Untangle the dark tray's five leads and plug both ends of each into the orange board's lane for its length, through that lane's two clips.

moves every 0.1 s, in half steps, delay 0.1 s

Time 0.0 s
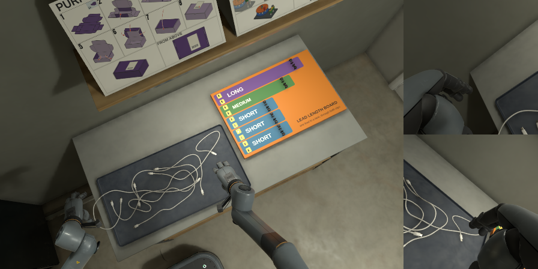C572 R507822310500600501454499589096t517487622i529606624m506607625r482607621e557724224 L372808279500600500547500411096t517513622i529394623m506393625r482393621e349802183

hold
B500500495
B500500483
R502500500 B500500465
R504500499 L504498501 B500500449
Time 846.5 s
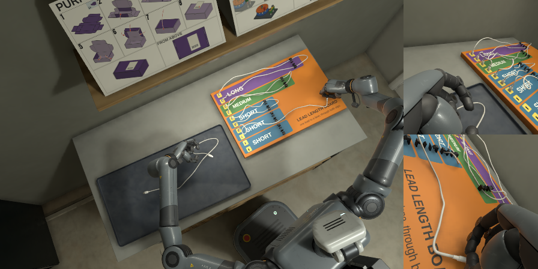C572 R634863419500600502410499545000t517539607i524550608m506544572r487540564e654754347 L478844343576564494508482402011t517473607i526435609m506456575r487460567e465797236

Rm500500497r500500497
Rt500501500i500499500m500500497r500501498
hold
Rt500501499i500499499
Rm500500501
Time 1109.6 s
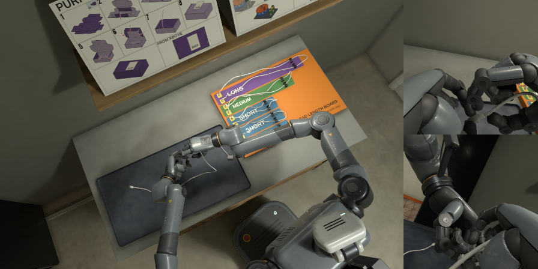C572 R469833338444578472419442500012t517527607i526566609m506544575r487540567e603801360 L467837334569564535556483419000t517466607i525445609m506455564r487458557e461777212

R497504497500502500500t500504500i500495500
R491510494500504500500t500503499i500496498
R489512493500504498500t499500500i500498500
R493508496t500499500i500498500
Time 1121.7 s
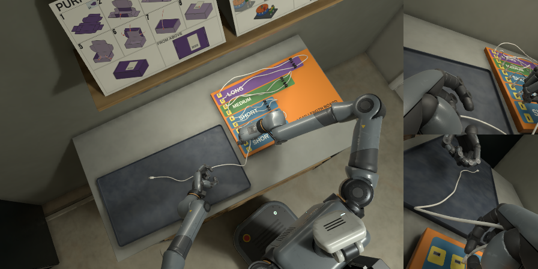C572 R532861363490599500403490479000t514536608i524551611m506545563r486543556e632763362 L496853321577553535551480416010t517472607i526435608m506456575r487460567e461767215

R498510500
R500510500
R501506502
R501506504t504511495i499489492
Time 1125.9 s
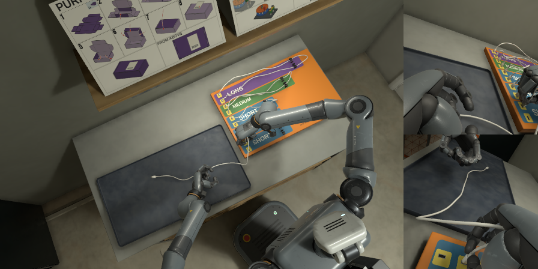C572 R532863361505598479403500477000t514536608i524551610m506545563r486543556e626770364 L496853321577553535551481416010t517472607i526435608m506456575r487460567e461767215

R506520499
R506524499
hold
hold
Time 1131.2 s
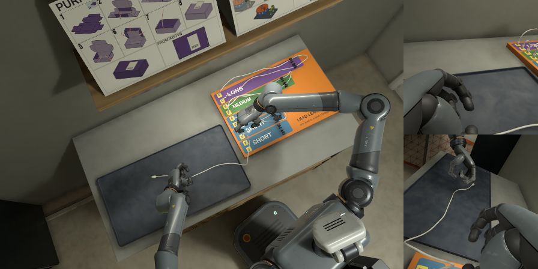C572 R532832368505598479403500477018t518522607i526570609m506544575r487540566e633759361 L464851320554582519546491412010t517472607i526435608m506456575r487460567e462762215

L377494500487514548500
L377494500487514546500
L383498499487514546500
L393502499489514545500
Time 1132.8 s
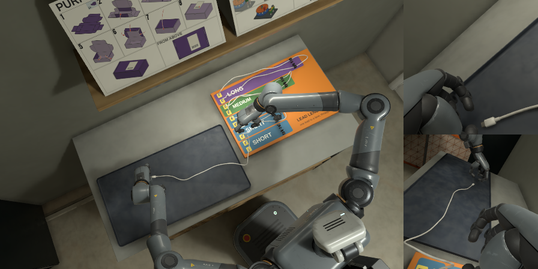C572 R532832369505598479403500477018t518522607i526570609m506544575r487540566e633759361 L420864319502600499533499406009t517471607i526436608m506456575r487460567e461767230

L511532505t501497499i500503499m500500499r500500499
L506526501t500502501i500499501m500500501r500500501
L500524498e498522500
L500518500e498520500
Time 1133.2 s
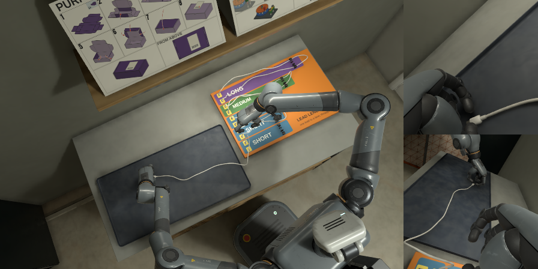C572 R533832369505598479403500477018t518522607i526570609m506544575r487540566e633759361 L422871320500600500532500405006t518470607i525438608m506456574r487460566e462770233

L498508500e499512498
Le500504500
Lt499501501i500499501
hold
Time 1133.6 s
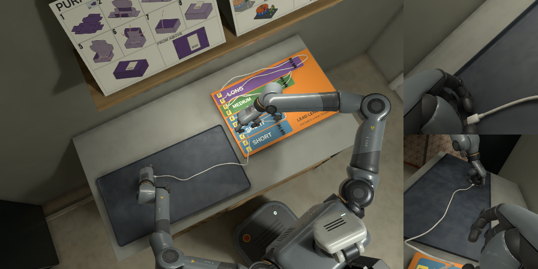C572 R533832368505598479403500477018t518522607i526570609m506544575r487540566e633759361 L422872320500600500532500405007t518471607i525437608m506456575r487460567e461772233

hold
Lt500496501i500504501
L498504500
Li500505500
L499504498t500497500i500505500
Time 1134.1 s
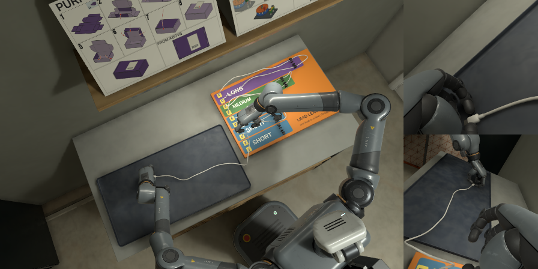C572 R533832368505598479403500477018t518522607i526570609m506544575r487540566e633759361 L422872321500600500532500405003t518468608i525440609m506456575r487460567e461772233

Li500505500
L500502498t499498500i499505500
Lt500499499i500503498m500500499r500500499
Lt501494496i500506495m500500497r500500497
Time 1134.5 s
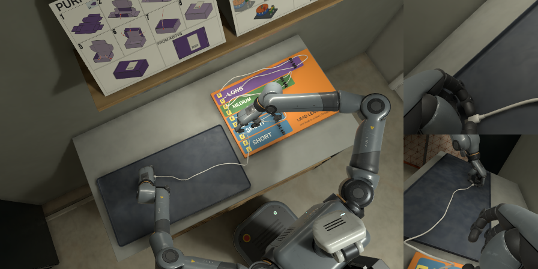C572 R533832369505598479403500477018t518522607i526570609m506544575r487540566e633759361 L422872321500600500532500405000t517467608i525444610m506456575r487460567e461772233

L499502498t502490494i499509493
Lt502490495m500500497r500500497
Lt502489496i499510495m500500497r500500497
Lm500500497r500500497
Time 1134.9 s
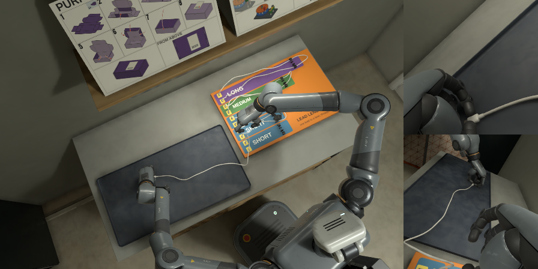C572 R533832369505598479403500477018t518522607i526570609m506544575r487540566e633759361 L422872320500600500532500405000t517466606i525444608m506456572r487460564e461772232

Lm500500497r500500497
Lm500500497r500500497
L500502500
R486496497499500504500t500501500 L500490500i499511493m500500497r500499497
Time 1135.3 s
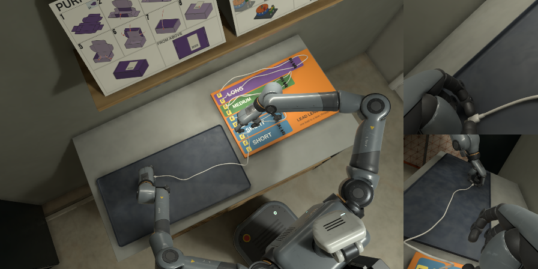C572 R533832369505598479403500477018t518522607i526570609m506544575r487540566e633759361 L422872320500600500532500405000t517466607i525444609m506456568r487460560e461772232

R463490493497502514500t500504500i500496499m500500499r500500499 L500468500
R439484490495506521500t500502500i500498500m500500501r500500501 L503448503
R421480487493508529500t500503499i500497499m500501500r500500501 L511442507501500496500m500499498r500499499
R411476485492508533500t500509498i499492497m500500498r500500498e465520510 L520438513503496486500
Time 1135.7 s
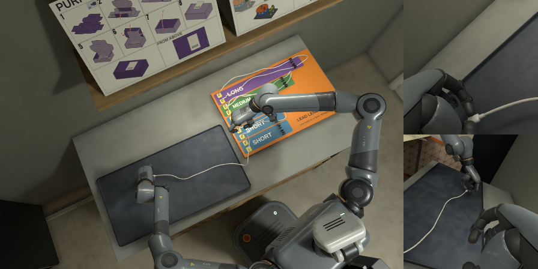C572 R522829367493597476403488479014t518525607i526568608m506544575r487540566e631760362 L422864321500600500532500405000t517466607i525444609m506456565r487459557e461768230

R409476487492508535500t500499500i500499500m500500501r500500499e461520509 L532434520506490473500
R405476486494508535500t500504499i499495499m500500499r500500498e463528508 L545434527510486465500
R405476484494510535500t500496501i501504502m500500501r500500501 L553436529511484462500
R407476484492510535500t500498501 L561442527512486460500
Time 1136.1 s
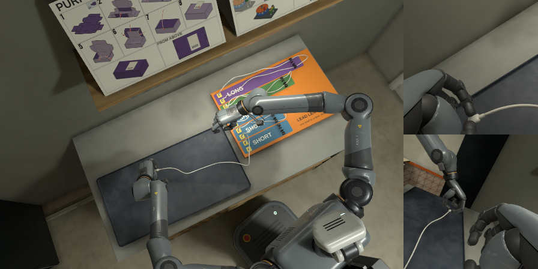C572 R501824364468591472408463486009t518529606i525563607m506544574r487540565e622766364 L431850326520598507540498408000t517466607i525444609m506455564r487458557e462764226

R411478485492508535500 L567452522512486460500
R421480485495506532500r500500501 L572466519512484460500
R439484490496506524500 L574476516512484460500e501494486
R462490495497506514500e480534497 L577484512512484460500
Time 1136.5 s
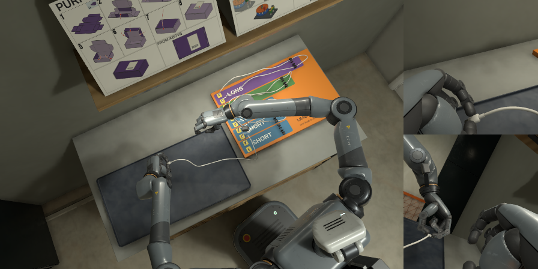C572 R482819361446579471419442493013t518526607i526567609m506544574r487540566e613777365 L447840331547586519549493413000t517466607i525444609m506455564r487458557e462763222

Re494520499 L580488511511484462500
R500498500499500504500 L572492509510488465500
L558494508508490473500
R500502500500500500500 L536496504504492482500
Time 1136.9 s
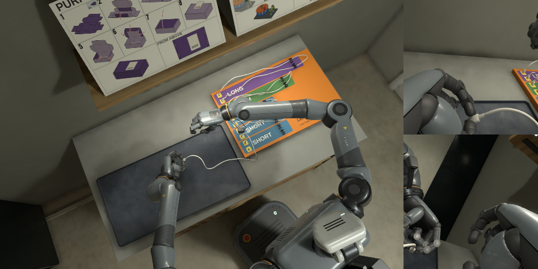C572 R479818361442576470421438495013t517526607i526567609m506544574r487540567e611782365 L463837333566568532555485418000t517466607i525444609m506455564r487458557e462763219

L516498502502498490500
hold
hold
hold
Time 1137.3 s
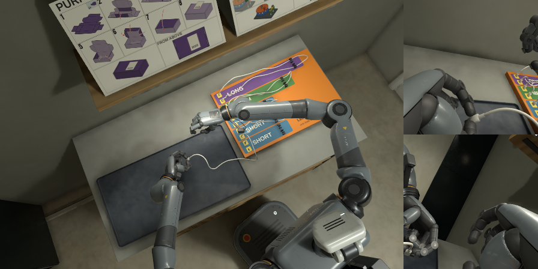C572 R478818361442576471421439495013t517526607i526567609m506544574r487540567e611782365 L467837334569564534556483419000t517466607i525444609m506455564r487458557e462764218

hold
R491510486500502500500t500501500i500499500
R481520469499504498500t500504499i500496499m500500499r500500498
R474524461497504497500t500501500i500499500m500500501r500500499
R474526463497504497500t500504499i500497499m500500499r500500499
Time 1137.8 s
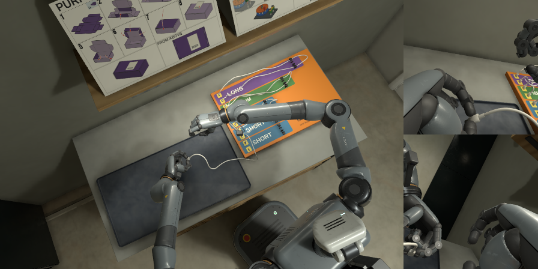C572 R476820358442576471421439497011t518527607i526566609m506544574r487540566e609781365 L467837334569564534555483418000t517466607i525444609m506455564r487458557e462764218

R476526463497504497500t500499501i500501501m500500501r500500501
R477524466499504498500
R480526462498504500500
R483526461498504500500
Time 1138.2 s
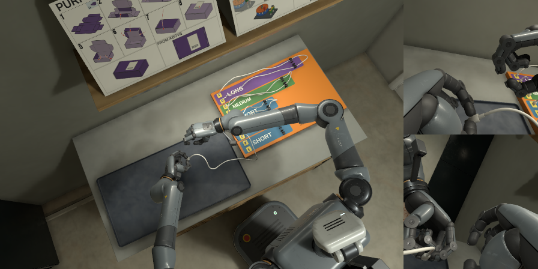C572 R471826350443577471420441501010t517528608i526565609m506544575r487540566e602778364 L467837334569564534555483419000t517466607i525444609m506455564r487458557e462764218

R489524460t500499500
R497520462
R504514464
R507508471
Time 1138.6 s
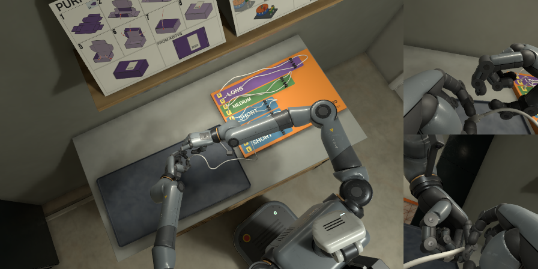C572 R468831341443577471420441502011t517527608i526565609m506544575r487540566e596775362 L467837334569564534555483418000t517466607i525444609m506455564r487458557e462764218

R504502484
R501500494
hold
hold
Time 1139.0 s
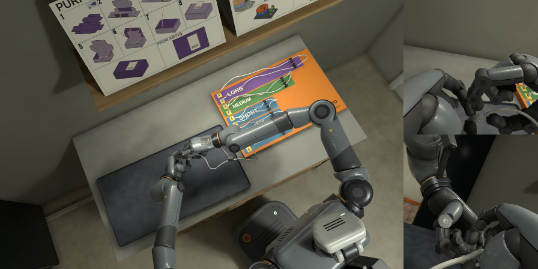C572 R469832337443577471420441502011t517527608i526565609m506544575r487540566e595772362 L467837334569564534555483418000t517466607i525444609m506455564r487458557e462764218

R493508496t500503500i500497500
R487514495t500502499i500498499
R489512495500498500500t501508497i500493497m500500498r500500498
Rt500504500i500496500m500500499r500500501
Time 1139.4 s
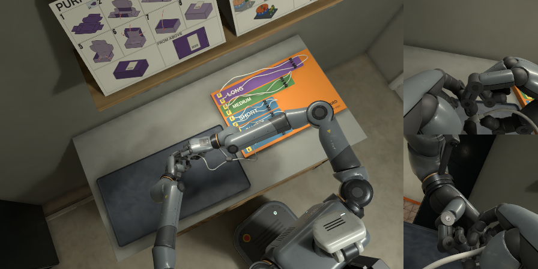C572 R467834336443577471419441502008t517529607i525563609m506544575r487540566e593774361 L467837334569564534555483418000t517466607i525444609m506455564r487458557e462764218

Ri500496501m500500501r500500501
Rt500498502i500497502m500500501
Rt500495500i500496500
Rt500496500i500495500
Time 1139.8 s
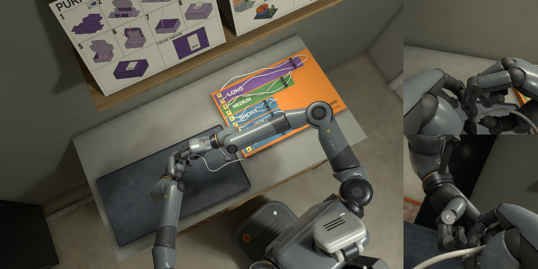C572 R467834336443577471419441502003t518532608i525558609m506544575r487540567e593775361 L467837334569564534555483418000t517466607i525444609m506455564r487458557e462764218

Ri500495500
Ri500495500
Ri500495499
Ri500495499
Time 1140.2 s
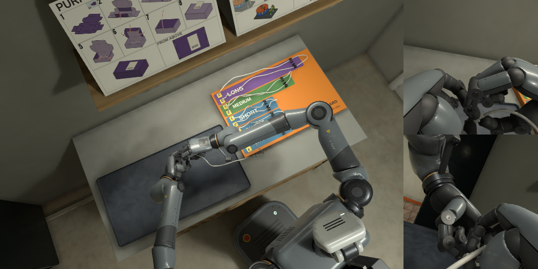C572 R467834336443577471419441502003t518528608i524552609m506544575r487540567e593775361 L467837334569564534555483418000t517466607i525444609m506455564r487458557e462764218

Ri500495499
Rt501505498i500496497m500500499r500500499
Rt501512495i499491493m500500497r500500497
Rt502517493i499489491
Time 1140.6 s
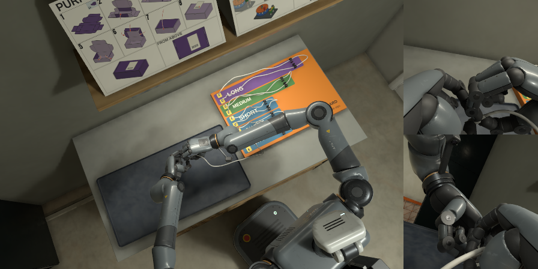C572 R467834336443577471419441502000t518530607i524548608m506544574r487540567e593775361 L467837334569564534555483418000t517466607i525445609m506455564r487458557e462764218

Ri499488492m500500497r500500497
Rt502516494i499487491m500500497r500500497
Rt502516493i499486490m500500497r500500497
Rt503518492i499485488m500500497r500500497
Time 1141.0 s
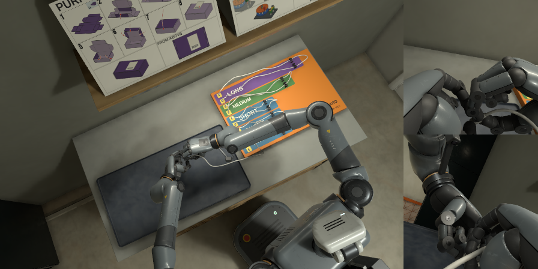C572 R467834336443577470419441502000t517532607i524548608m506544570r487540563e593775361 L467837334569564534555483419000t517466607i525445609m506455564r487458557e462764218

Rt503518491i499484487m500500497r500500497 Lt502492497i499508495r500499500
Rm500500497 Lt501497499i500503498r500499500
Rm500500497r500501497 Lt500501500i500499500r500501500
Lt500502500r500501500
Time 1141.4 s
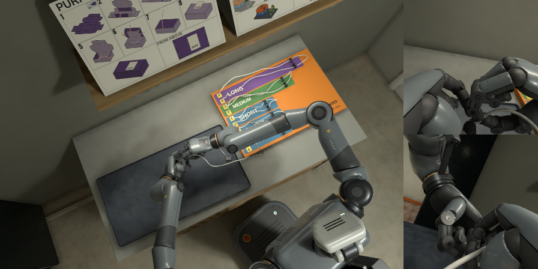C572 R467834336443577471419441502000t517532607i524548609m506544567r487540559e593775361 L467837334569564534555483418000t517466607i525445609m506455564r486457557e462764218

Rm500500497 Lt500503500i500498500
Rt503519491m500501498r500501499 Lt500503500i500496500m500500501
Lt501506500i501492500m500501505r500501505
Lt501504500m500500506
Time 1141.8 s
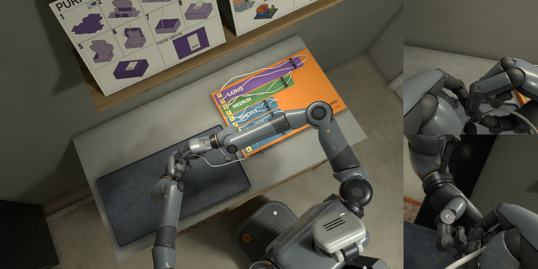C572 R467834336443577471419441502000t517532608i524548609m506545564r487542557e593775361 L467837334569564534555483418004t516468607i525442609m506455564r487458557e462764218

Lm500500506r500500507
Lm500500506r500500506
Lm500501505
hold
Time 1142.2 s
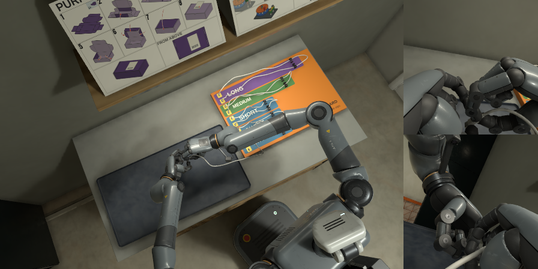C572 R467834336443577471419441502000t517533608i524549609m506545564r487542557e593775361 L467837334569564534555483418009t517472607i526436609m506456572r487459565e462764218

hold
R520504509 L485486492
R541508518502500499500 L473476483
R556510524510498486500 L477478474500508498500
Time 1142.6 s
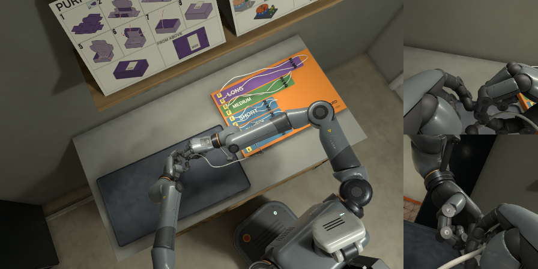C572 R470835338443577471419441502000t517533608i524549609m506545564r487542557e595775362 L464835333569564534556483419009t517472607i526436609m506457574r487459566e462764217

R564514525515498471500 L487490468501516496500
R566514526518498465500 L502508464502524492500
R568516524521498464500 L517522463503530488500
R567518520518498467500 L527530463503532488500e497546495
